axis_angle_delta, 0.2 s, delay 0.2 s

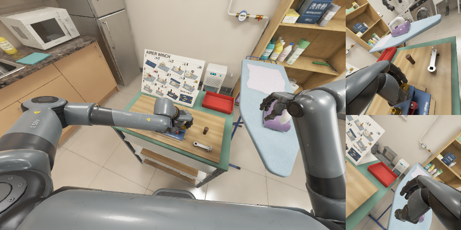R 461 -366 233, 0 1 -100, 99 -17 0, 38, tips 17 19 124, 26 74 125, 6 74 125, -13 40 67. L 461 -28 76, 0 2 -100, -52 85 2, 19, tips 17 -28 123, 25 -64 124, 6 -64 125, -13 -40 60. Camera 125 6 614, 61 5 -79, 8 -100 0

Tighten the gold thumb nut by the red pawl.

right position: 0.0 0.0 0.0; gripper: 3.8; thumb: 0.0 0.0 0.0; index: 0.0 0.0 0.0; ring: 0.0 0.0 0.0
left position: 0.1 0.3 -0.1; rotation: 0.00 0.03 -1.00 36.3; gripper: 0.4; thumb: 0.0 -1.3 -0.4; index: 0.0 0.6 -0.2; middle: 0.0 0.8 -0.3; ring: 0.0 -0.1 -0.2
